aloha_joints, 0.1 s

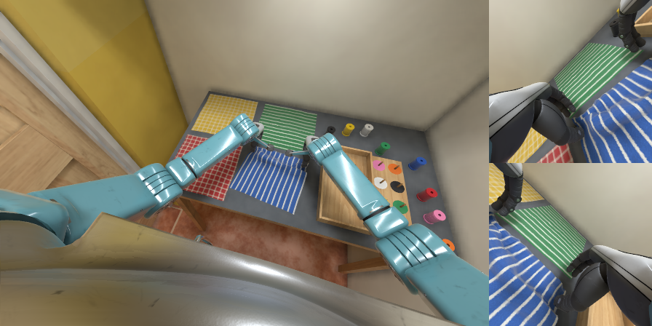R joints 38 8 -47 67 3 -60 47, 561 -89 825, 0 0 -100, 100 -3 0, 52, tips 15 14 124, 21 80 125, 4 80 126. L joints 35 6 -37 67 3 -58 34, 568 105 825, 0 0 -100, -100 4 0, 34, tips 15 -23 124, 21 -72 125, 4 -72 126. Torso joints 396. Base. Camera 107 19 1437, 51 15 -85, 27 -96 0
[0.610, 0.104, -0.644, 1.164, 0.046, -1.009, 0.597, 0.35, 0.015, -0.023, 0.124, 0.021, -0.072, 0.125, 0.004, -0.072, 0.126, 0.659, 0.136, -0.817, 1.174, 0.047, -1.052, 0.823, 0.54, 0.015, 0.014, 0.124, 0.021, 0.080, 0.125, 0.004, 0.080, 0.126, 0.396, 0.000, 0.000, 0.000]

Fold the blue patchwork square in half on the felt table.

[0.597, 0.116, -0.640, 1.222, 0.047, -1.052, 0.597, 0.43, 0.015, -0.018, 0.124, 0.021, -0.076, 0.125, 0.004, -0.076, 0.125, 0.644, 0.152, -0.814, 1.245, 0.046, -1.101, 0.825, 0.59, 0.015, 0.012, 0.124, 0.021, 0.082, 0.125, 0.004, 0.083, 0.125, 0.396, 0.000, 0.000, 0.000]
